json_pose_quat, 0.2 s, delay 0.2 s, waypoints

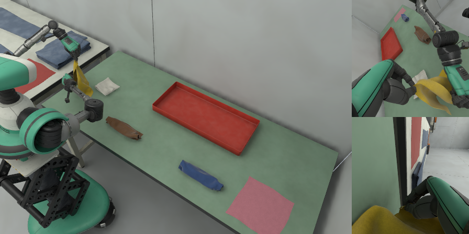R 506 282 58, 75 22 -63, -25 97 5, 0, tips 14 41 125, 24 45 124, 6 49 126, -10 43 56, -22 42 51. L 542 239 251, 12 -1 -99, 2 100 0, 0, tips 16 -41 122, 17 -55 124, 7 -45 63, -10 -43 56, -22 -42 51. Base. Camera -218 -1026 1274, 55 36 -76, 58 -82 3
{"right": {"position": [0.506, 0.282, 0.058], "rotation": [0.426, -0.103, 0.896, 0.076], "gripper": 0.000, "thumb": [0.014, 0.041, 0.125], "index": [0.024, 0.045, 0.124], "middle": [0.006, 0.049, 0.126], "ring": [-0.010, 0.043, 0.056], "little": [-0.022, 0.042, 0.051]}, "left": {"position": [0.542, 0.239, 0.251], "rotation": [0.061, 0.008, 0.998, -0.002], "gripper": 0.000, "thumb": [0.016, -0.041, 0.122], "index": [0.017, -0.055, 0.124], "middle": [0.007, -0.045, 0.063], "ring": [-0.010, -0.043, 0.056], "little": [-0.022, -0.042, 0.051]}, "base": [0.000, 0.000, 0.000]}

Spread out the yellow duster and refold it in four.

{"right": {"position": [0.490, 0.277, 0.066], "rotation": [0.417, -0.102, 0.901, 0.064], "thumb": [0.020, 0.080, 0.102], "index": [0.016, 0.029, 0.115], "middle": [0.004, 0.028, 0.113], "ring": [-0.011, 0.043, 0.056], "little": [-0.021, 0.041, 0.052]}, "left": {"thumb": [0.020, -0.073, 0.105], "index": [0.023, -0.023, 0.105], "ring": [-0.010, -0.043, 0.055]}, "base": [0.001, 0.000, 0.000]}
